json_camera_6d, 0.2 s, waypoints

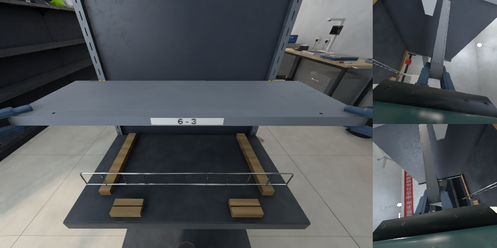R 374 -18 339, -72 -39 57, 0 82 57, 24. L -368 -19 341, 71 -40 58, 0 -82 -57, 24. Base. Head 0 34. Camera 527, 0 -82 -57
{"right": {"position": [0.374, -0.018, 0.339], "rotation": [0.696, -0.408, 0.591, 0.001, 0.824, 0.567], "gripper": 0.024}, "left": {"position": [-0.368, -0.019, 0.341], "rotation": [-0.705, -0.405, 0.582, 0.002, -0.822, -0.569], "gripper": 0.024}, "base": [0.000, 0.000, 0.000], "head": [0.001, 0.600]}

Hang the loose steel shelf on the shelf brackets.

{"right": {"position": [0.374, -0.048, 0.383], "rotation": [0.695, -0.415, 0.587, -0.006, 0.813, 0.583], "gripper": 0.000}, "left": {"position": [-0.368, -0.050, 0.384], "rotation": [-0.701, -0.416, 0.579, -0.001, -0.812, -0.584], "gripper": 0.000}, "base": [0.000, 0.000, 0.000], "head": [0.001, 0.600]}
